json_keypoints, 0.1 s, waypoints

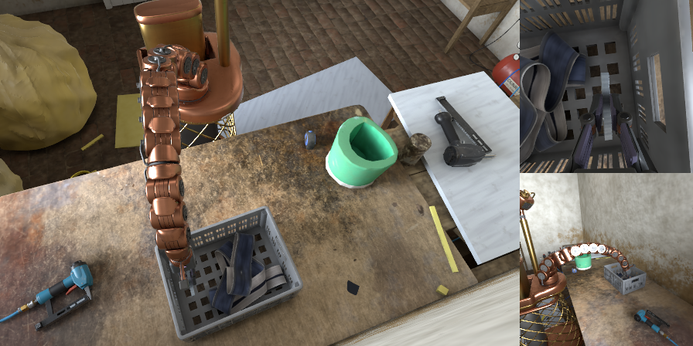R 789 -191 116, 37 -1 -93, -4 -100 0, 10. Camera 1072 -103 1236, -46 20 -87, 34 94 4
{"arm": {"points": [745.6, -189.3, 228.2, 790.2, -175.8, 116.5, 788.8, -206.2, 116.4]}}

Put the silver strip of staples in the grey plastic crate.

{"arm": {"points": [754.3, -192.0, 187.9, 799.5, -180.9, 76.4, 798.1, -208.5, 76.5]}}
